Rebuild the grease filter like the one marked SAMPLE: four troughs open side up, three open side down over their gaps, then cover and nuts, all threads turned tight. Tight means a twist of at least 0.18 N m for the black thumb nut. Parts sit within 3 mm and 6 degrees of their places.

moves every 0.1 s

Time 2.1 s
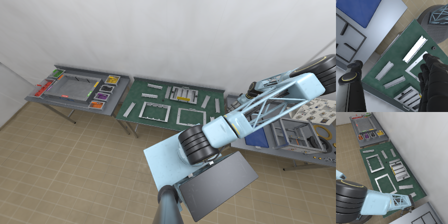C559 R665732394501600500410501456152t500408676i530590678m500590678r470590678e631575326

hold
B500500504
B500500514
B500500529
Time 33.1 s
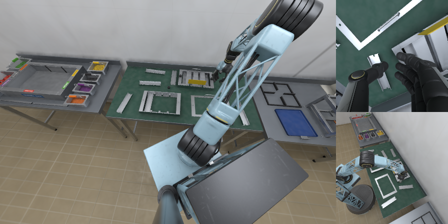C559 R613684439500600500424500564018t500478675i530519678m500520678r470519678e585544352

R534526508501481500500e528527508
R529524507501483499500e524525506
R523519505501488499500
R518514503500493500500
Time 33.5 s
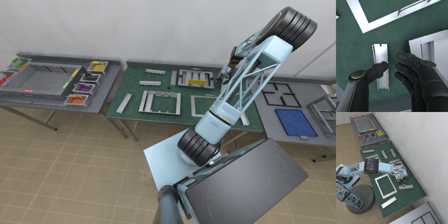C559 R625694442500600500411500545018t500478675i530519678m500520678r470519678e595554355

R513509503500497500500
R508507502
R505504501
R502501500
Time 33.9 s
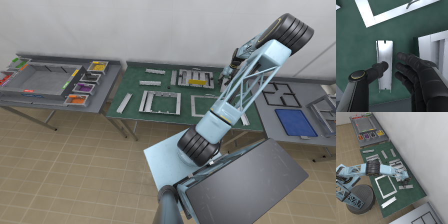C559 R630697443500600500409500542018t500478675i530519678m500520678r470519678e598558356

hold
hold
hold
hold
R501509504501499500500
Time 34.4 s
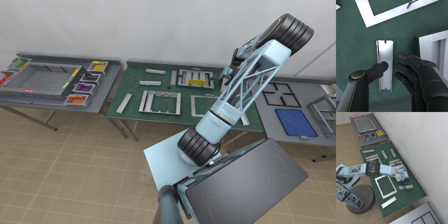C559 R630697443500600500409500542018t500478675i530519678m500520678r470519678e598558356

R503517508501498500500
R503522509
R503519508
R501515504
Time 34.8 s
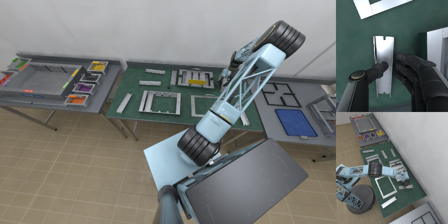C559 R631705446500600500409500541018t500478675i530519678m500520678r470519678e600564359

R501510502
R500505500
hold
Rt500500501
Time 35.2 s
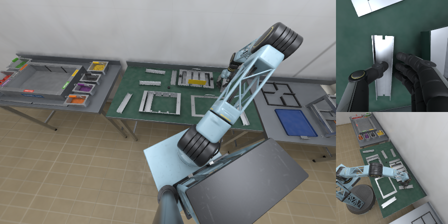C559 R631707446500600501409500541018t500478675i530519678m500520678r470519678e601566360

R500500500
hold
Rt500502500i500497500m500497500r500497500
Rt500505500i500496500m500496500r500496500
Ri500496500r500496500
Rt500505500i500495500m500496500r500495500
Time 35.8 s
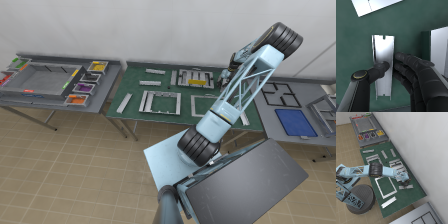C559 R631707446500600501409500541011t500482676i530516678m500516678r470516678e600565360

Rt500505500i500495500m500496500r500495500
Rt500499500i500495500m500496500r500495500
Rt500498500i500495500m500496500r500495500
Rt500498500i500495500m500496500r500495500
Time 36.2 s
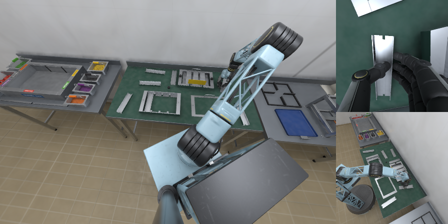C559 R631707446500600501409500541005t500484675i530510678m500511678r470510678e600566360

Rm500496500r500499500
Ri500501500m500496500r500501500
Rt500504499i500498499m500500499r500498499
Rt500508497i500496498m500498498r500495498
Rt500511496i500494498m500496498r500493498
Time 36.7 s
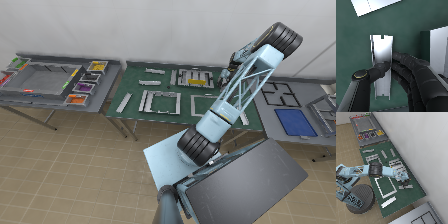C559 R631707446500600501409500541000t500485675i530508678m500509677r470509678e600566360

Ri500495498
Ri500495498
R500499500i500494498m500496499r500494498
R500498500
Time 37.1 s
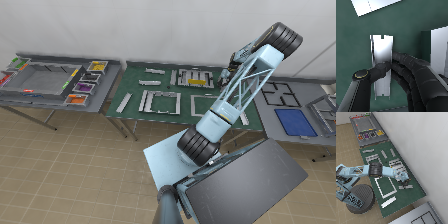C559 R631707446500600501409500541000t500486675i530507678m500508677r470507678e600566360

R500496500t500509497
R499492501
R499488501
R499483500
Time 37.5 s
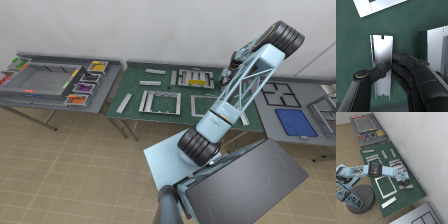C559 R631704446500600501409500541000t500487675i530507678m500508677r470507678e600564360

R499479499
R500481500
hold
hold
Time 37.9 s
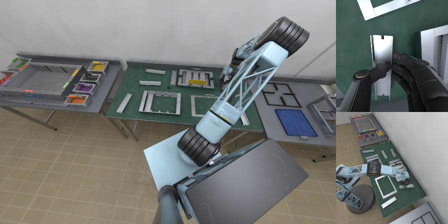C559 R631698446500600501409500541000t500487675i530507678m500508677r470507678e599561358

hold
R500499499
hold
hold
hold
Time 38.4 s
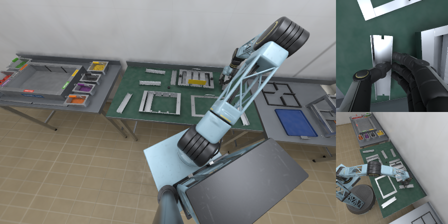C559 R631698446500600501409500541000t500487675i530507678m500508677r470507678e599561358

R494493497500499499500
R487485494
R478474490500498500500
R472469486499497501500
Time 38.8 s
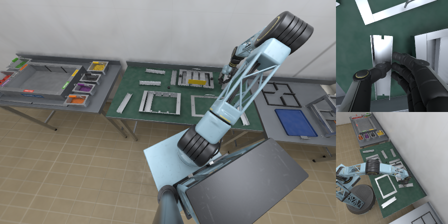C559 R626693444500600501408500539000t500487675i530507678m500508677r470507678e596555355

R468464484499497501500
R464461482499497500500
R462459482499497500500
R460462481499496501500
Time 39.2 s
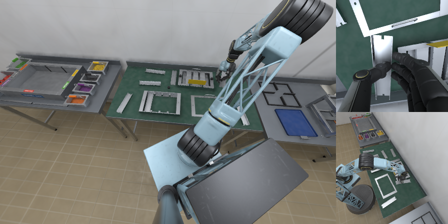C559 R613678438500600500406500535000t500487675i530507678m500508677r470507678e587541347

R457469480499497501500
R453477477499497501500
R449486476499497501500e477476482
R449493475499497501500e479480484
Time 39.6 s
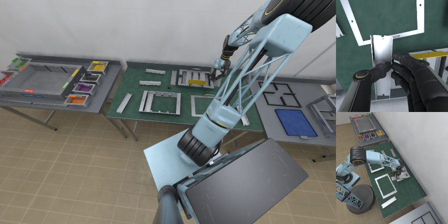C559 R594668429500600500405500531000t500487675i530507678m500508677r470507678e577529339

R449497475499497501500e479482486
R448499475499496500500
R447499475499496500500
R448500475499497501500
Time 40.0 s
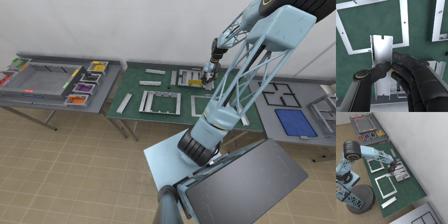C559 R573668419500600499404500526000t500487675i530507678m500508677r470507678e567522334

R449500475499497501500
R449500475499497501500
R448500475499496501500
R448500475499497501500
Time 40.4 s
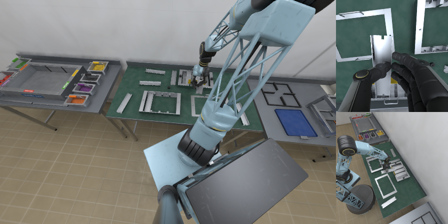C559 R553668410499600498402499522000t500487675i530507678m500508677r470507678e557517329

R449501475499497501500
R449504475499497500500
R450510476499496500500
R452518477499496501500
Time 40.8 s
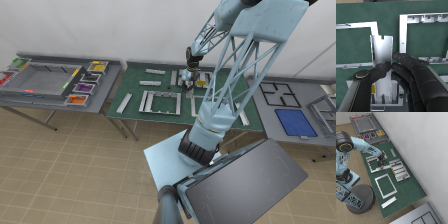C559 R532670400499600497402500518000t500487675i530507678m500508677r470507678e548514327

R456526479499497501500e492506516
R459532480499497501500
R460534480499497501500
R461533481500497501500
